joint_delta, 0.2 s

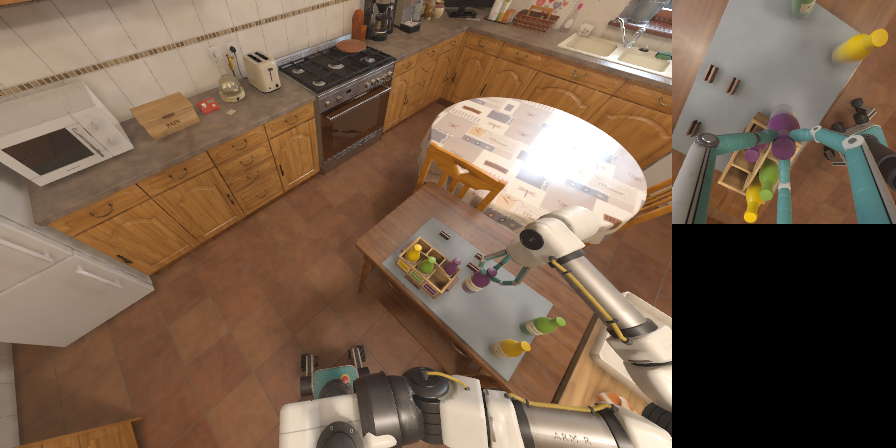R joints 40 121 -21 117 120 -93 -111, 337 -556 269, 0 0 -100, -56 83 1, 18, tips 0 -15 198, 12 8 199, -15 9 199. Torso joints 269. Base. Camera 138 -21 980, 54 -6 -84, -13 -99 -1

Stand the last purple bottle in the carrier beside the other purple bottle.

R402486649509542487583508t500527489i467480482m534478482 B500500500
